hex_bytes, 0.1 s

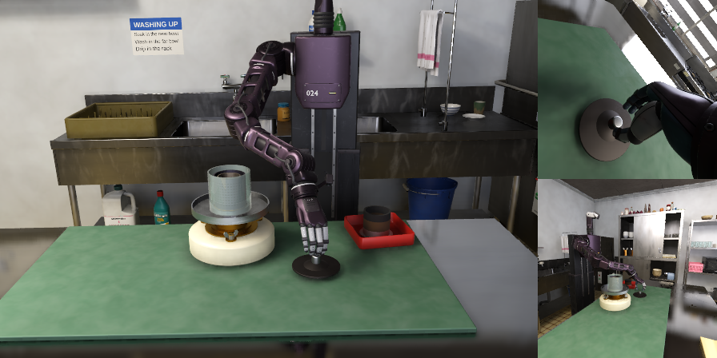R 102 528 1055, 0 100 0, 26 0 -96, 35, tips 13 16 104, 17 63 105, 3 64 105, -11 64 102, -23 66 92. Base. Camera 601, -1 32 95, 100 2 0

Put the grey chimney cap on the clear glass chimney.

7FE8048788008008008E3800800800800800800800800800800800800800800800800800800
